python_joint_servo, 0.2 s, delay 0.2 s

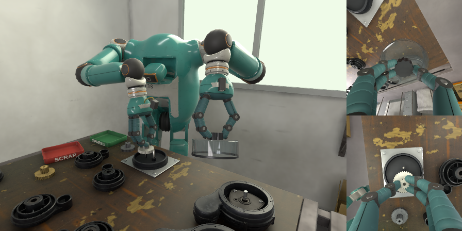R joints 75 21 -55 76 -118 84 -88, 528 46 66, 17 20 -97, 87 -49 5, 7, tips 0 -15 145, 12 10 145, -12 9 146. L joints 67 47 -36 80 -125 93 143, 619 259 147, 35 2 -94, -30 95 -9, 29, tips 0 24 145, 12 -23 146, -12 -22 146. Torso joints 483. Base. Camera 1113 226 325, -95 -15 -27, -15 99 1
right.servo_j([1.314, 0.358, -0.967, 1.327, -2.056, 1.466, -1.529])
right.gripper.move(0.007)
right.move_thumb(0.000, -0.015, 0.145)
right.move_index(0.012, 0.010, 0.145)
right.move_middle(-0.012, 0.009, 0.146)
left.servo_j([1.168, 0.812, -0.624, 1.401, -2.178, 1.615, 2.494])
left.gripper.move(0.029)
left.move_thumb(0.000, 0.024, 0.145)
left.move_index(0.012, -0.023, 0.146)
left.move_middle(-0.012, -0.022, 0.146)
torso.move(0.483)
base.move(0.000, 0.000, 0.000)

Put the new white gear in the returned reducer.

right.servo_j([1.301, 0.355, -0.977, 1.320, -2.065, 1.448, -1.534])
right.gripper.move(0.000)
right.move_thumb(0.000, -0.005, 0.141)
right.move_index(0.012, 0.003, 0.143)
right.move_middle(-0.012, 0.001, 0.143)
left.gripper.move(0.015)
left.move_thumb(0.000, -0.002, 0.134)
left.move_index(0.012, -0.001, 0.138)
left.move_middle(-0.012, -0.003, 0.140)
